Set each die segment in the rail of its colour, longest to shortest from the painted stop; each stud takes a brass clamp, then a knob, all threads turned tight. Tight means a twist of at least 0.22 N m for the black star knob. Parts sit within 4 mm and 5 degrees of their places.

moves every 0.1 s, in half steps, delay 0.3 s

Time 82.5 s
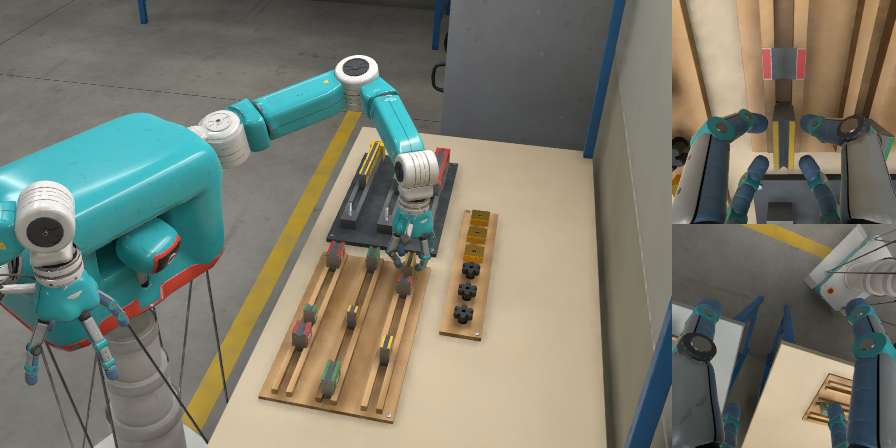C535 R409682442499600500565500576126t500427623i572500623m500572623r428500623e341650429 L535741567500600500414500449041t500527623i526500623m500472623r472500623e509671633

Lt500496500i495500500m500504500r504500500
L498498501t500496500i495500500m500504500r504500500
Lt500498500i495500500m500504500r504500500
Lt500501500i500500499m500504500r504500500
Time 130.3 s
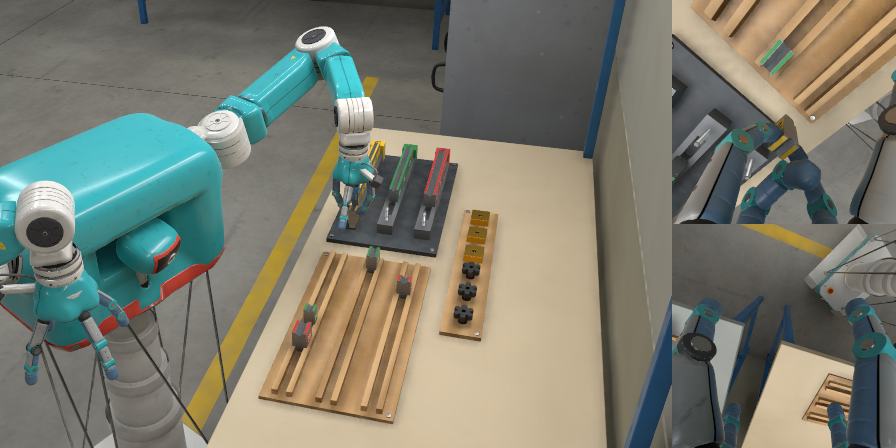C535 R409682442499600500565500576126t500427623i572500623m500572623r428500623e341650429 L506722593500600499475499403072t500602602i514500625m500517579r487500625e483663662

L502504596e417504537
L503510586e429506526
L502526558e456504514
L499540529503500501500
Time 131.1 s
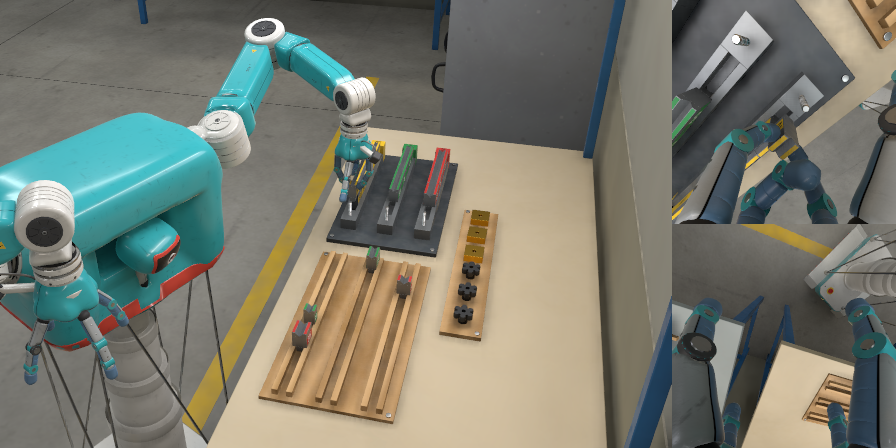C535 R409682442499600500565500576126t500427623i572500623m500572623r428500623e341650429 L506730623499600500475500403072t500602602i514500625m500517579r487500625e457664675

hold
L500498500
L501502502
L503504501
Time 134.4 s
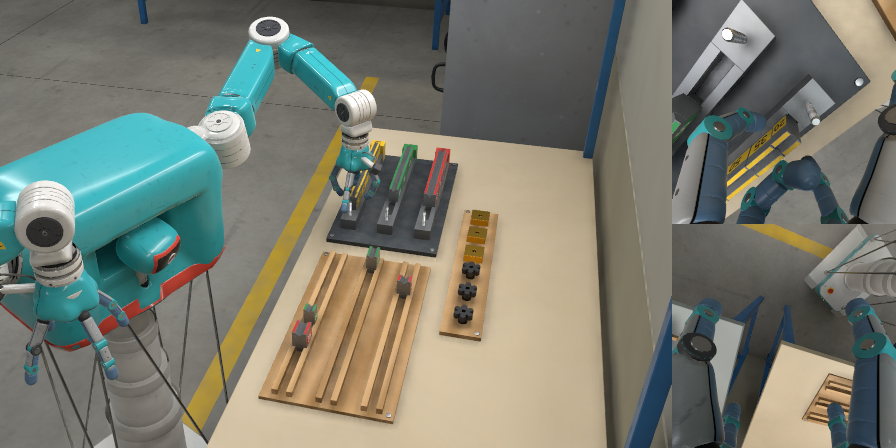C535 R409682442499600500565500576126t500427623i572500623m500572623r428500623e341650429 L507732623500600500475500403072t500602602i530500623m500517579r470500623e459664675

L518492405
L519496400
L519498400
L518500398
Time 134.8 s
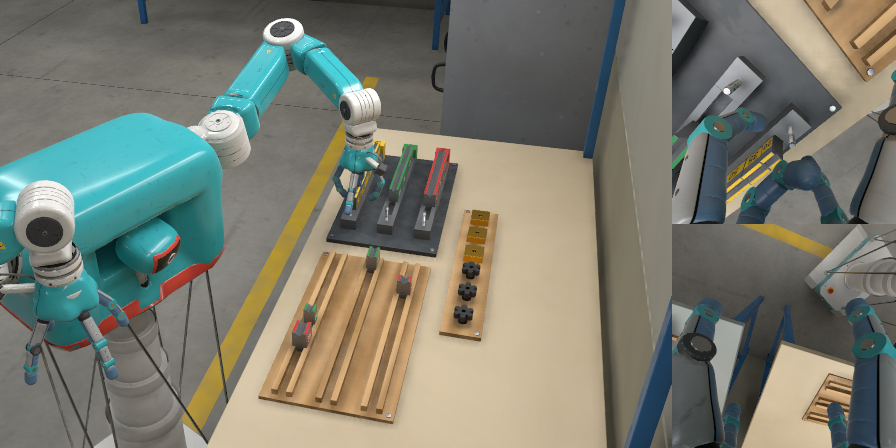C535 R409682442499600500565500576126t500427623i572500623m500572623r428500623e341650429 L510728606500600500475500403072t500602602i530500623m500517579r470500623e474663668

L517502401
L515510417
L510516434e547506444
L505522459e529504460
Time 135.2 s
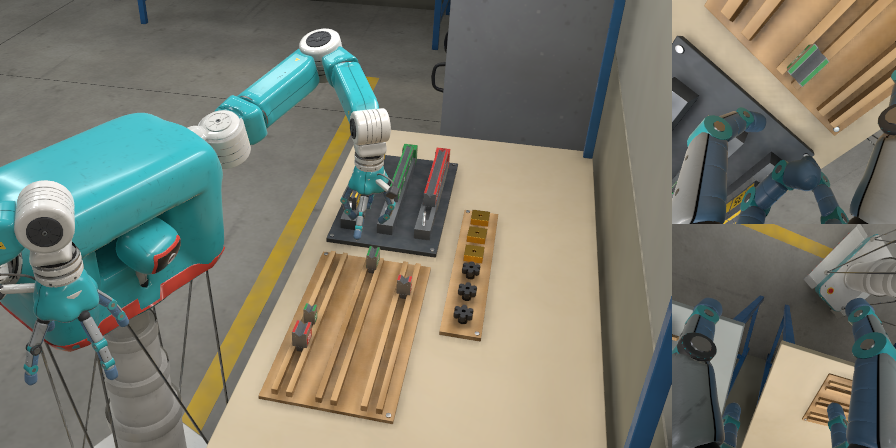C535 R409682442499600500565500576126t500427623i572500623m500572623r428500623e340650429 L514729584499600500475500403072t500602602i530500623m500517579r470500623e494665653

L503522479
L501514494
L500504500
hold
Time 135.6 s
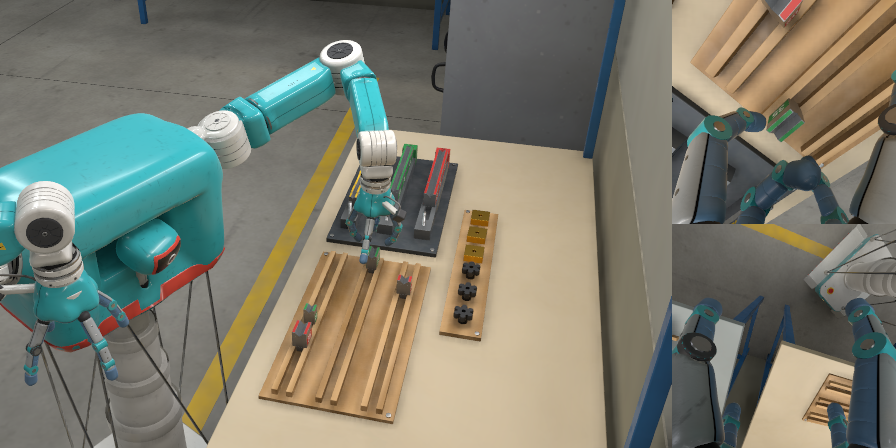C535 R409683442499600500565500576126t500427623i572500623m500572623r428500623e341650429 L516734574500600500475500403072t500602602i530500623m500517579r470500623e502667644

hold
L498508501
L497518502
L497520502
L498518501
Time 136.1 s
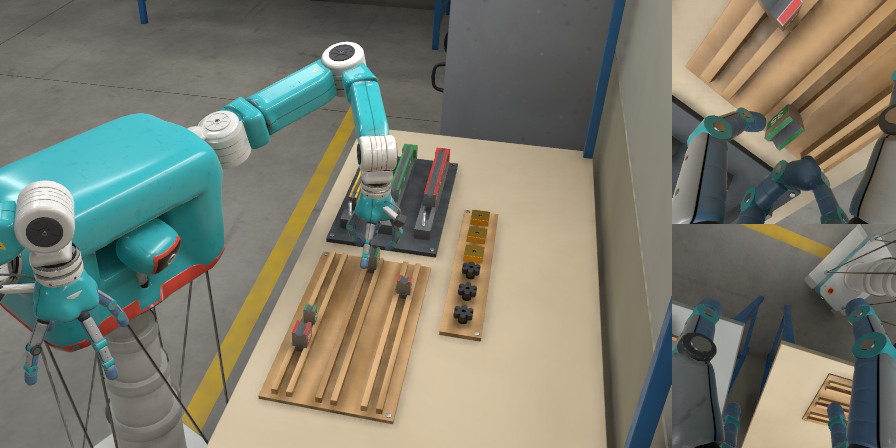C535 R409682442499600500565500576126t500427623i572500623m500572623r428500623e341650429 L516735574500600500475500403072t500602602i530500623m500517579r470500623e502667643

L498514501
L498508501
hold
hold
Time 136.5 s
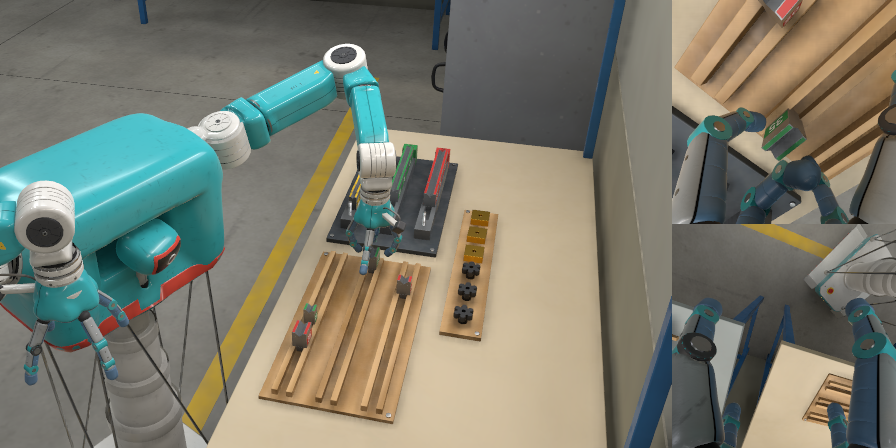C535 R409682442499600500565500576126t500427623i572500623m500572623r428500623e341650429 L516740574500600500475500403072t500602602i530500623m500517579r470500623e503668643

hold
Li493500502r507500502
hold
Li493500502r507500502
Li493500501r507500501
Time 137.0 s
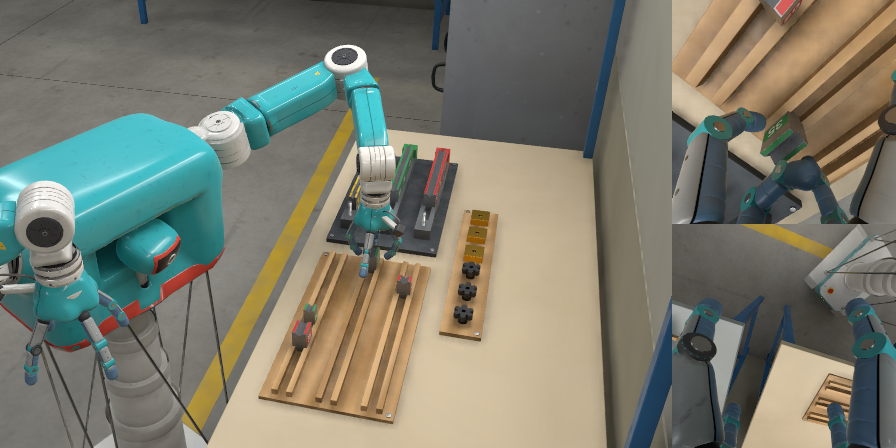C535 R409682442499600500565500576126t500427623i572500623m500572623r428500623e341650429 L516741574500600500475500403072t500602602i529500623m500517579r471500623e503668643

Li492500500r509500500
Li490500499r510500499
Li489500498r511500498
Li489500497r512500497
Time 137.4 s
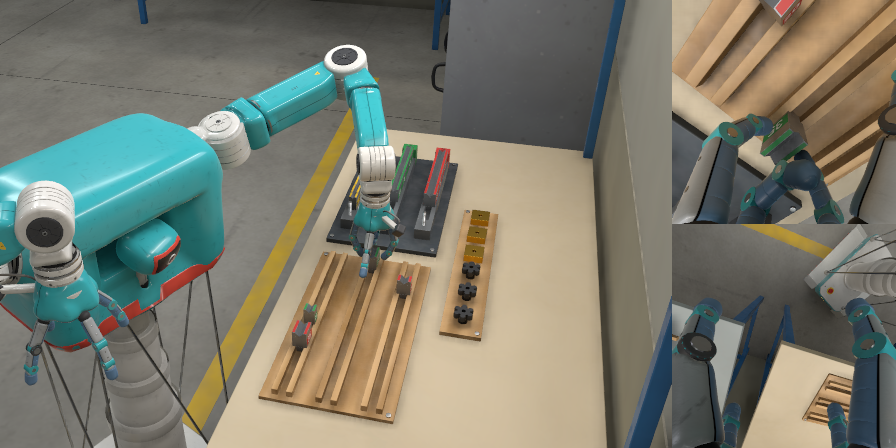C535 R409682442499600500565500576126t500427623i572500623m500572623r428500623e341650429 L516740574500600500475500403072t500602602i521500626m500517579r479500626e503668643

Li487500495r513500495
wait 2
L498486501
L498472501
L498452501
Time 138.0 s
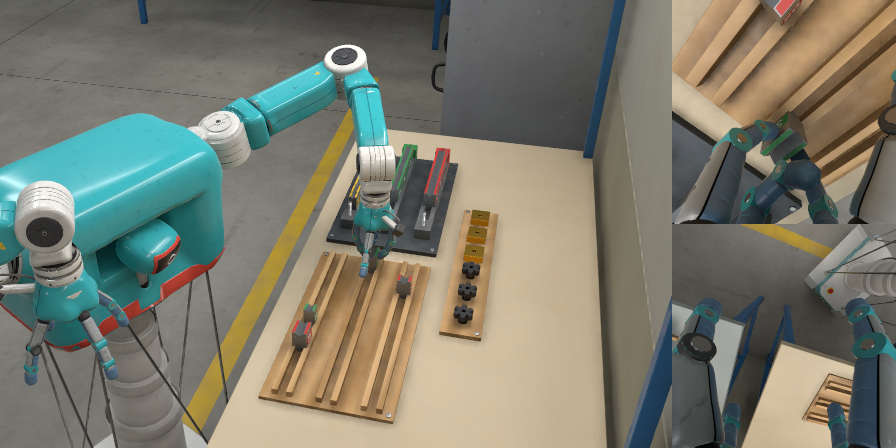C535 R409682442499600500565500576126t500427623i572500623m500572623r428500623e341650429 L516740574500600500475500403072t500602602i516500626m500517579r485500626e503668643

L500434504
L505428523
L510430546
L516452570
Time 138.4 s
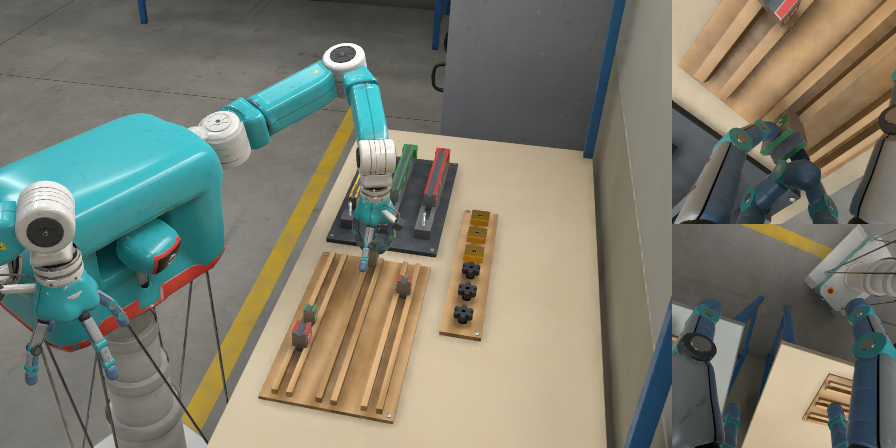C535 R409683442499600500565500576126t500427623i572500623m500572623r428500623e341650429 L516733574500600500475500403072t500602602i516500626m500517579r485500626e501666644

L521476589
L522490598500502500500
L523494599
L525496598
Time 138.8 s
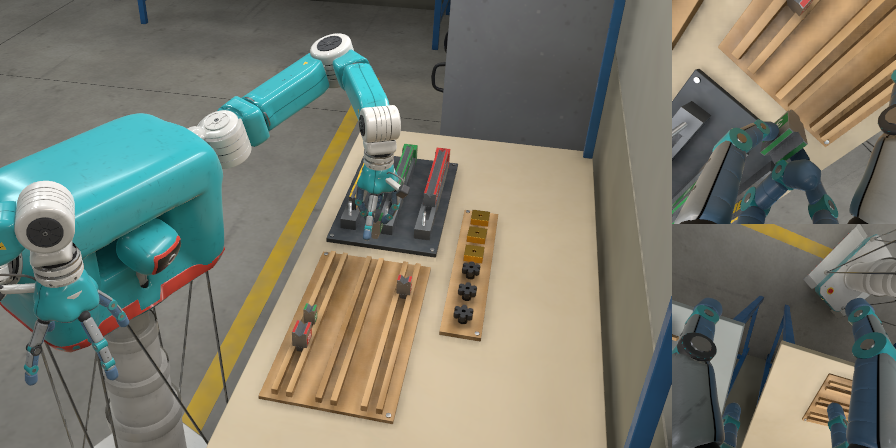C535 R409682442499600500565500576126t500427623i572500623m500572623r428500623e341650429 L519722586500600500475500403072t500602602i516500626m500517579r485500626e492664655

L524498596
L524502594e456504531
L522508586
L512526556
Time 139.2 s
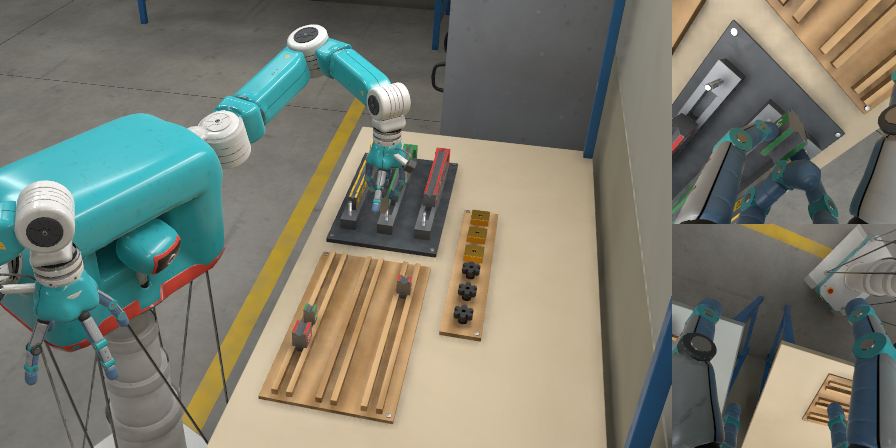C535 R409682442499600500565500576126t500427623i572500623m500572623r428500623e341650429 L525721607500600500474499403072t500602602i516500626m500517579r485500626e479664666

L507540529
L504536510
L499526503
L497512499
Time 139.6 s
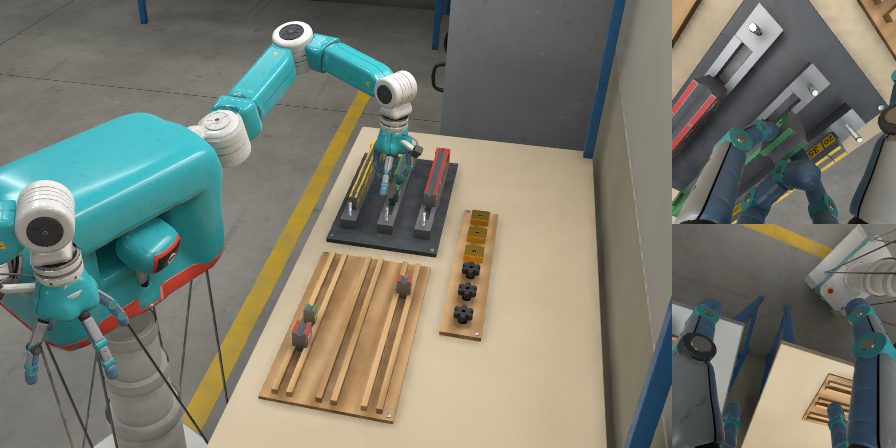C535 R409682442499600500565500576126t500427623i572500623m500572623r428500623e341650429 L528726623499600500474499403072t500602602i516500626m500517579r485500626e473664669

hold
hold
hold
L499498503
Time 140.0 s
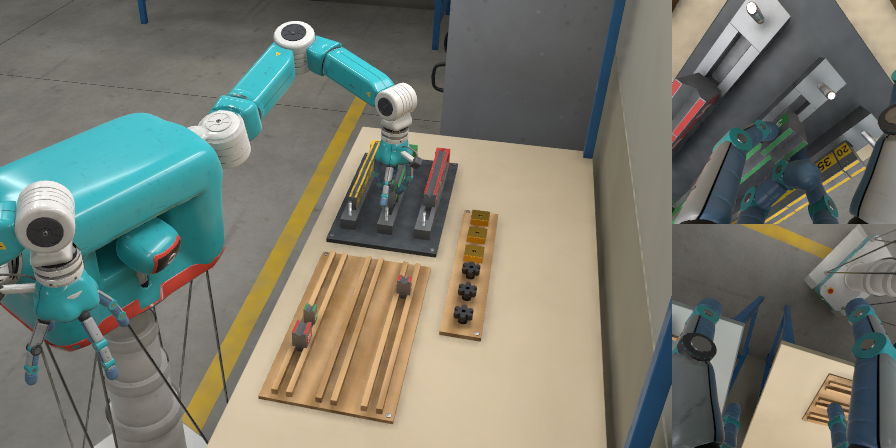C535 R409682442499600500565500576126t500427623i572500623m500572623r428500623e341650429 L529732623499600500474500403072t500602602i516500626m500517579r485500626e474664669

L500502504500498500500
L500504504
L499506503
L499506503
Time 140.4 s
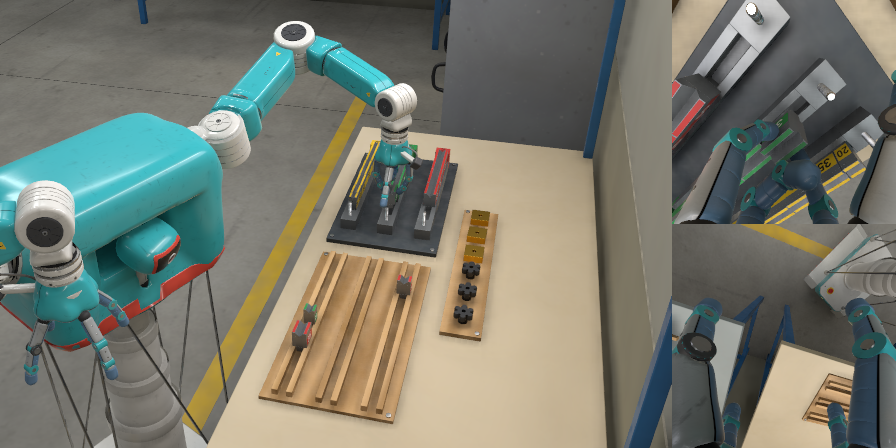C535 R409682442499600500565500576126t500427623i572500623m500572623r428500623e341650429 L529732624500600500474500403072t500602602i516500626m500517579r485500626e474664669

L498506501
L498506501
L498506501
L498504501
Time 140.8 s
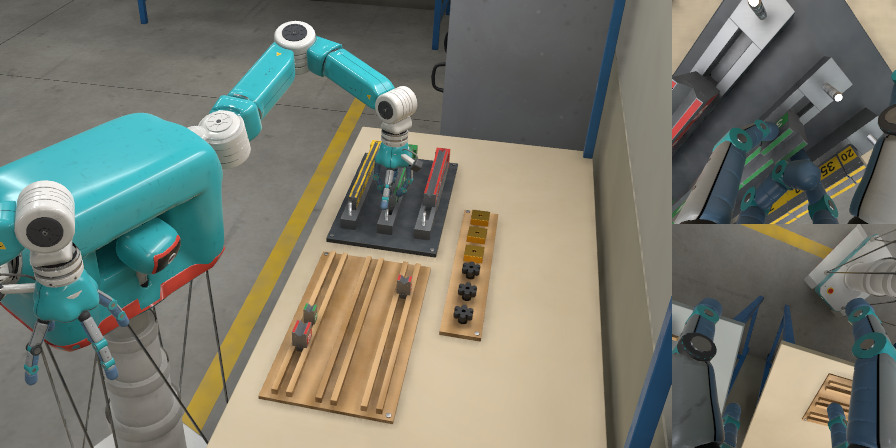C535 R409682442499600500565500576126t500427623i572500623m500572623r428500623e341650429 L529734624499600500475500403072t500602602i516500626m500517579r485500626e474664669

L499502503
L500500504
hold
hold
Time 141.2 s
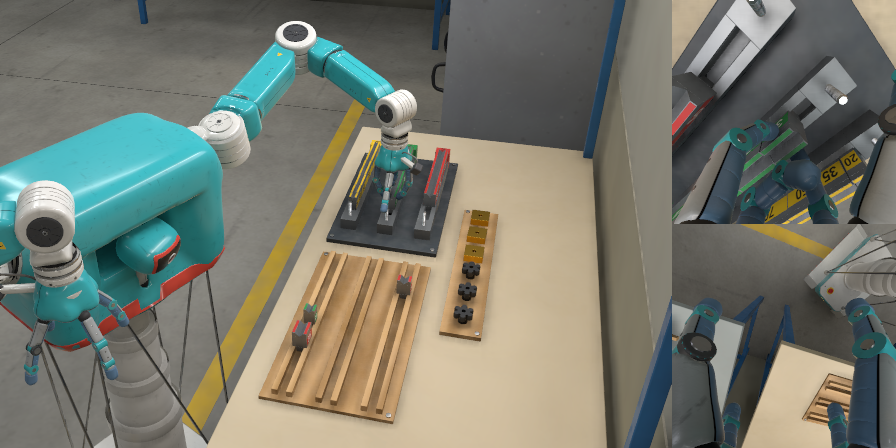C535 R409682442499600500565500576126t500427623i572500623m500572623r428500623e341650429 L529736624499600500475500403072t500602602i516500626m500517579r485500626e474664668

Li508500500r492500500
Li507500500r493500500
Li507500499r493500499
L500500500i507500499r493500499
Li507500499r493500499
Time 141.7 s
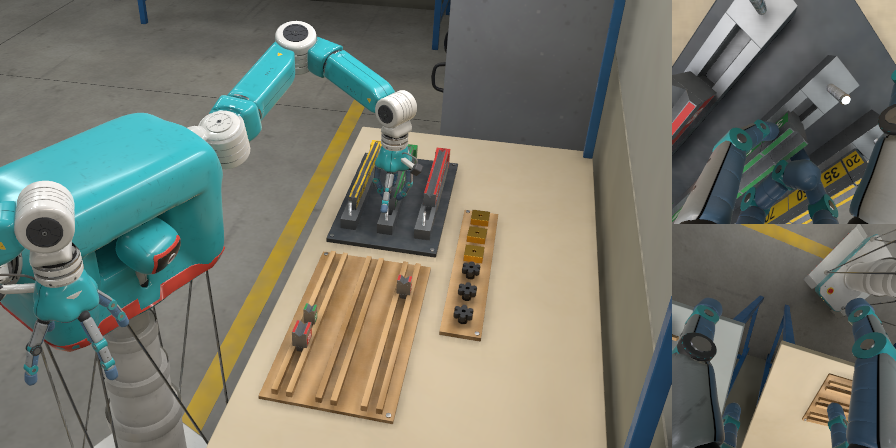C535 R409683442499600500565500576126t500427623i572500623m500572623r428500623e341650429 L529736625499600500475500403072t500602602i518500625m500517579r483500626e474664668

Li507500499r493500499
hold
Li503500499r497500499
Lr498500499
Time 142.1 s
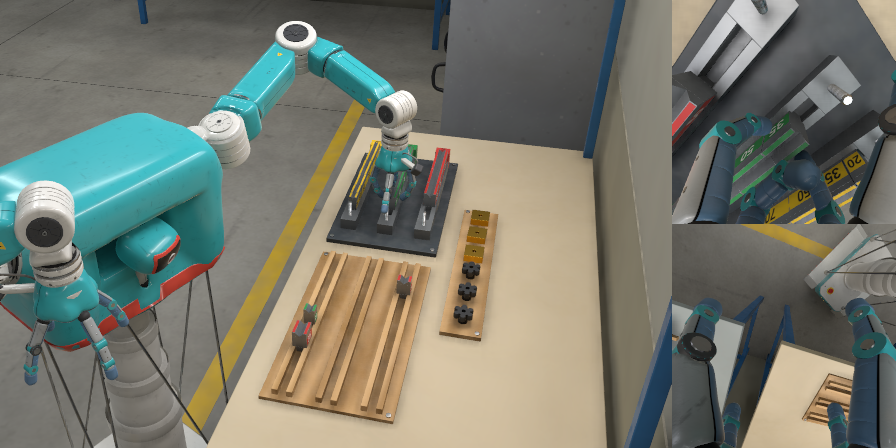C535 R409683442499600500565500576126t500427623i572500623m500572623r428500623e341650429 L529736625499600500475500403072t500602602i526500624m500517579r475500625e474664668

hold
hold
L498480501
L495462496
L487460475
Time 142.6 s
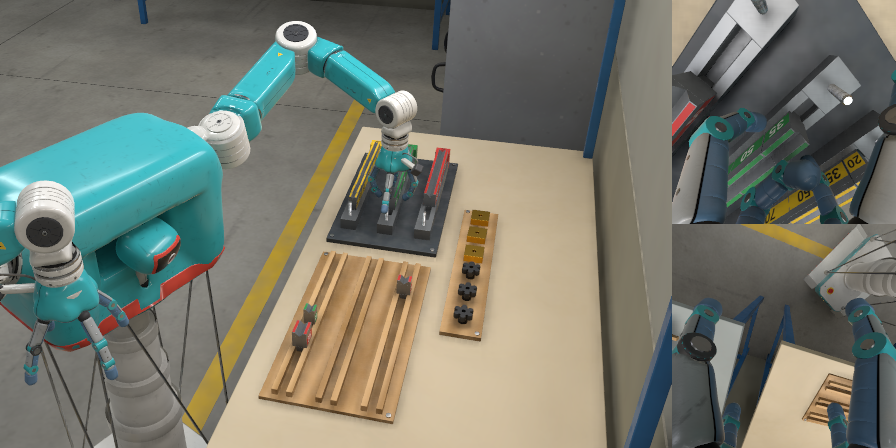C535 R409682442499600500565500576126t500427623i572500623m500572623r428500623e341650429 L529736625499600500475500403072t500602602i529500623m500517579r471500623e474664668

L476468451
L466480429
L459492414
L458496408
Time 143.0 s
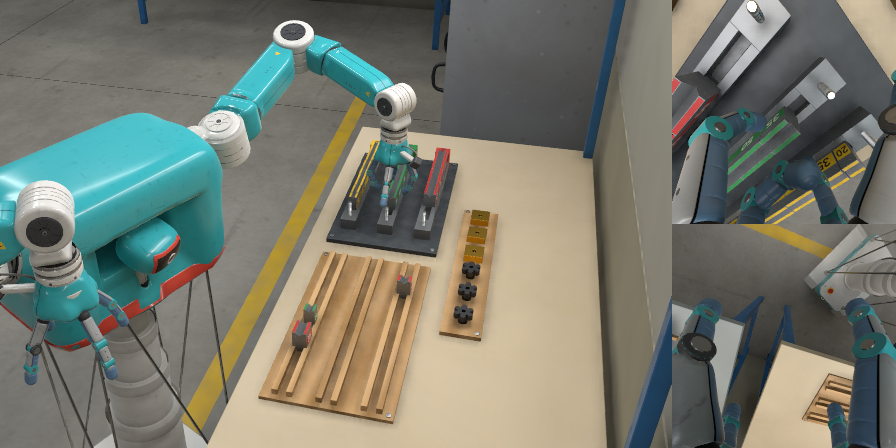C535 R409682442499600500565500576126t500427623i572500623m500572623r428500623e341650429 L527730621500600500475500403072t500602602i529500623m500517579r470500623e474664668

L458498408
L456498409
L455498408
L456498409
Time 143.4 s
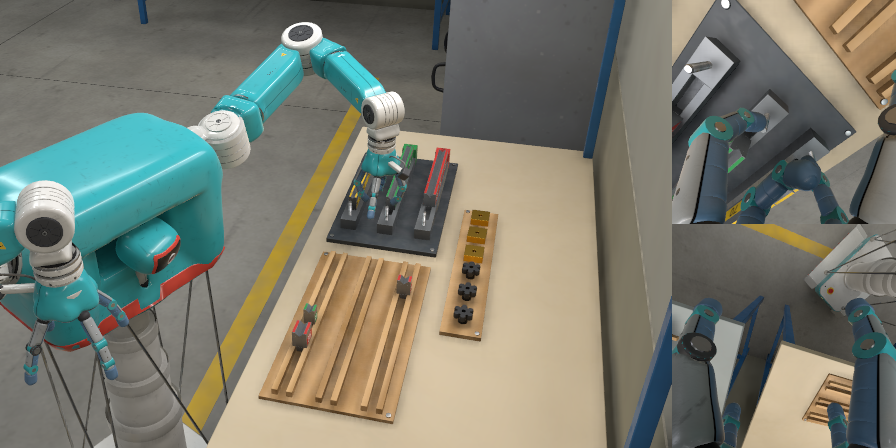C535 R409682442499600500565500576126t500427623i572500623m500572623r428500623e341650429 L518728602500600500475500403072t500602602i529500623m500517579r470500623e483664662

L456498409e560498433
L456498409e559496422
L456496409
L456500409
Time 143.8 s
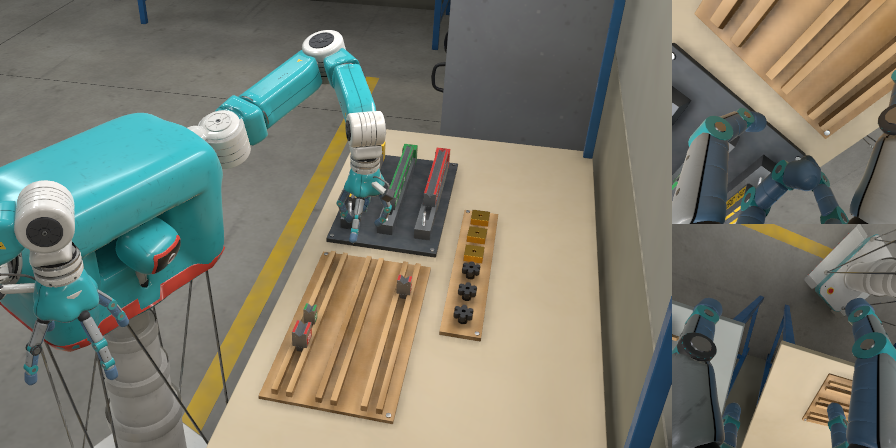C535 R409683442499600500565500576126t500427623i572500623m500572623r428500623e341650429 L509728582500600500475500403072t500602602i529500623m500517579r470500623e497665650

L456498409500498500500
L456498409
L456498409e527494395
L456500409
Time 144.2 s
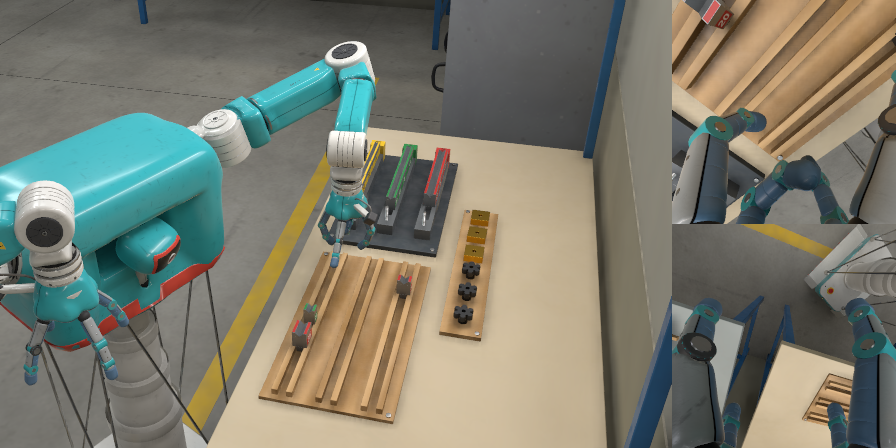C535 R409682442499600500565500576126t500427623i572500623m500572623r428500623e341650429 L499729561500600500475500403072t500602602i529500623m500517579r470500623e508665629

L458502413
L463510424
L469516441
L482522464
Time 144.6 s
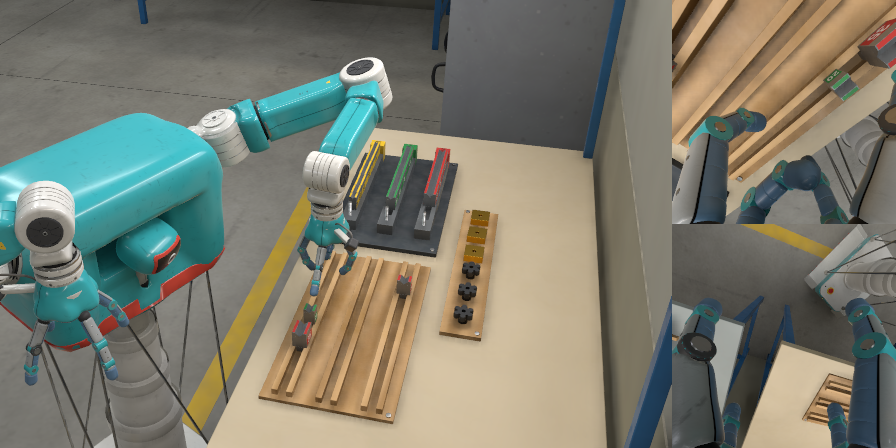C535 R409683442499600500565500576126t500427623i572500623m500572623r428500623e341650429 L490729541500600501476501403072t500602602i529500623m500517579r470500623e513664605

L491524482
L496514493
hold
hold
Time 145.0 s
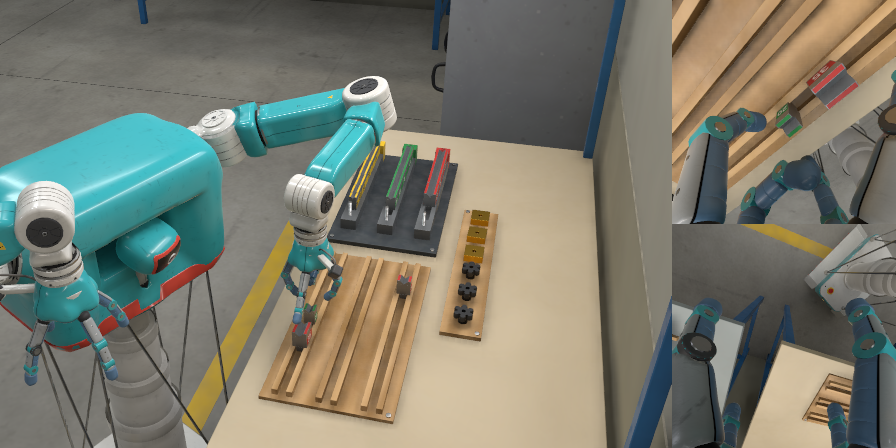C535 R409683442499600500565500576126t500427623i572500623m500572623r428500623e341650429 L485733529500600501476501403072t500602602i529500623m500517579r470500623e514667594

hold
hold
hold
L498498504
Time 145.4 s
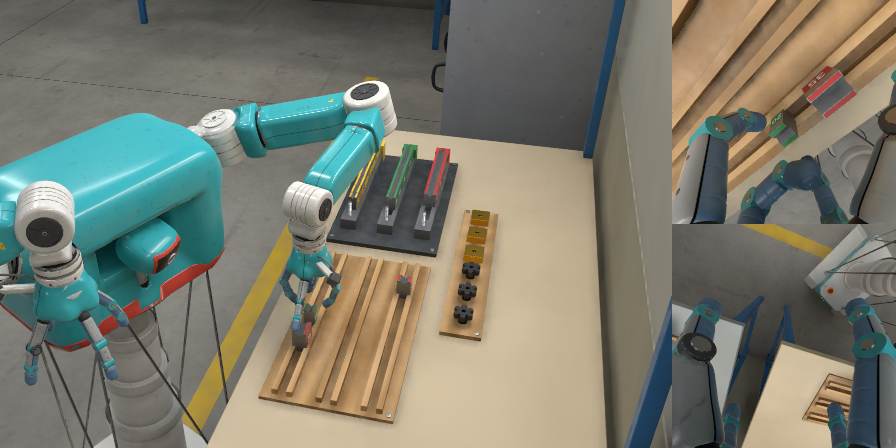C535 R409682442499600500565500576126t500427623i572500623m500572623r428500623e341650429 L484735529500600500476500403072t500602602i529500623m500517579r470500623e514668593

hold
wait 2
L498508501
L497516502498502501500
L498520504
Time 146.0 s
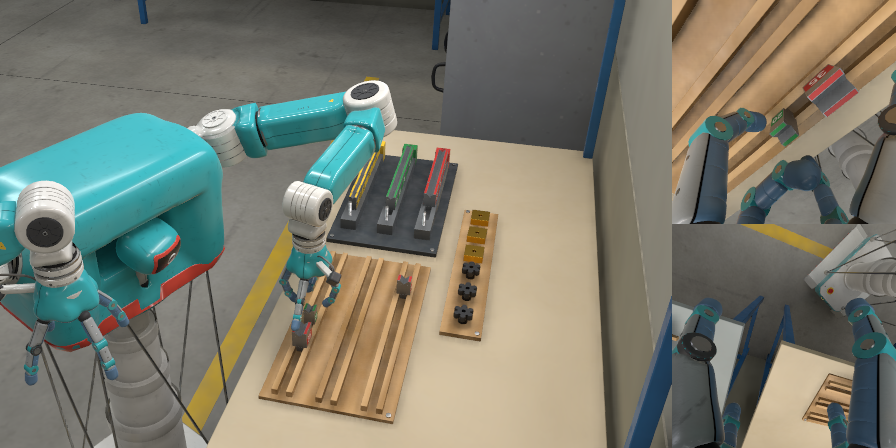C535 R409683442499600500565500576126t500427623i572500623m500572623r428500623e341650429 L484735529500600500476500403072t500602602i529500623m500517579r470500623e514668594

L499518503
L498512501
L498506501
L500502500
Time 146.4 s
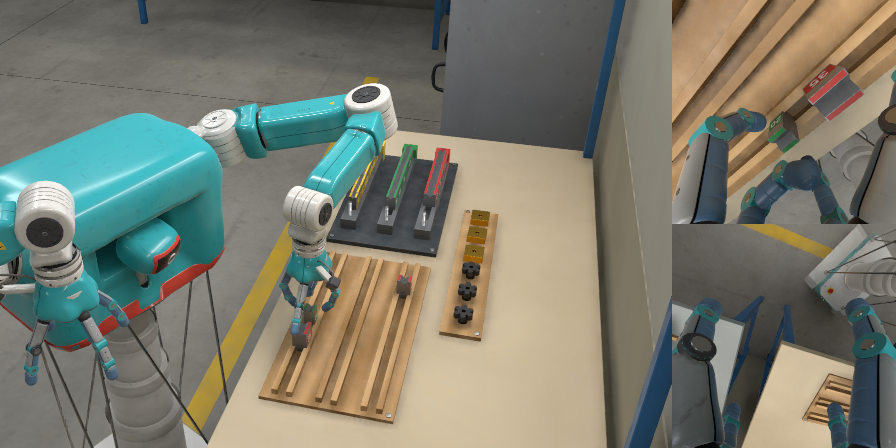C535 R409683442499600500565500576126t500427623i572500623m500572623r428500623e341650429 L484739529499600500475500403072t500602602i529500623m500517579r470500623e514670594

hold
L498498501
hold
Li491500500r509500500
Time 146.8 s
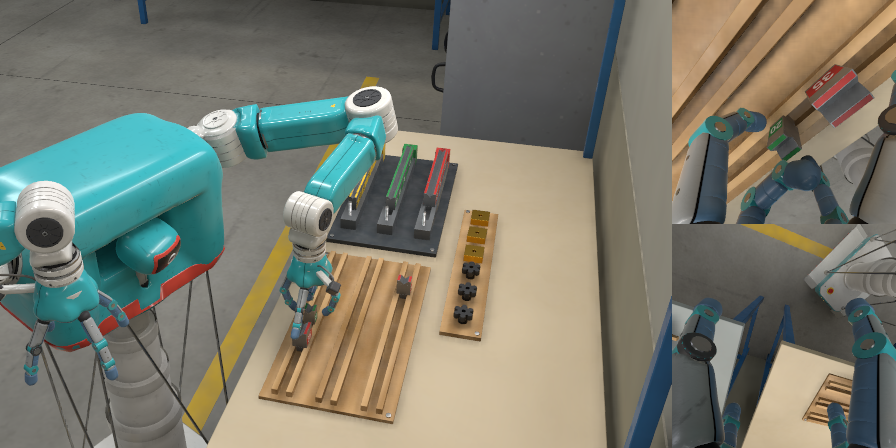C535 R409682442499600500565500576126t500427623i572500623m500572623r428500623e341650429 L484741529500600500475499403072t500602602i529500623m500517579r470500623e514671594

Li493500502r507500502
Li493500501r507500501
Li493500501r507500501
Li492500500r508500500
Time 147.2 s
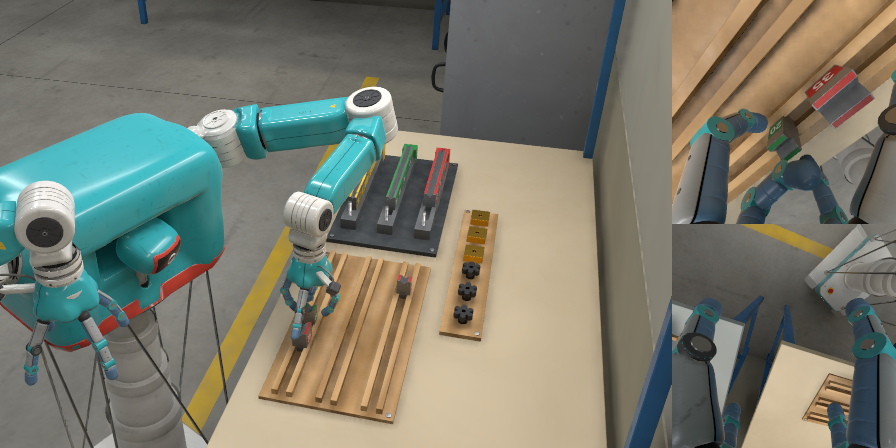C535 R409683442499600500565500576126t500427623i572500623m500572623r428500623e341650429 L484741529500600500475499403072t500602602i525500624m500517579r475500624e514671594

Li491500500r508500500
Li490500498r510500498
Li489500497r511500497
Li487500496r511500497
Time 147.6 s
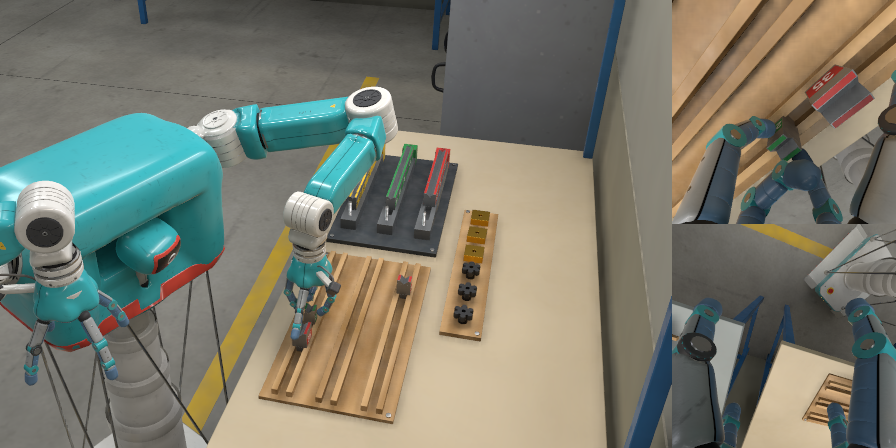C535 R409683442499600500565500576126t500427623i572500623m500572623r428500623e341650429 L484741529500600500475499403072t500602602i517500625m500517579r483500625e514671594

Li488500495r512500496
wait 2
L498486501
L498470501
L498450501e492472503
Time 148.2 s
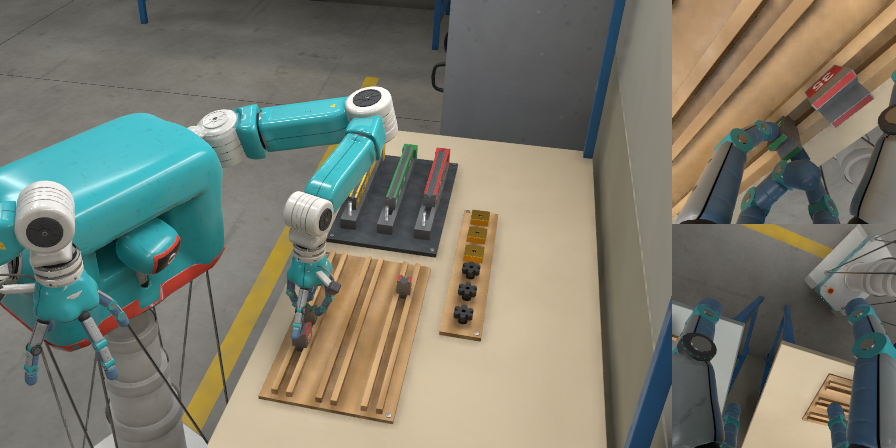C535 R409683442499600500565500576126t500427623i572500623m500572623r428500623e341650429 L484740529500600500475499403072t500602602i515500626m500517579r484500626e514671594

L500436504e490462511
L510428522
L519432545
L531452568
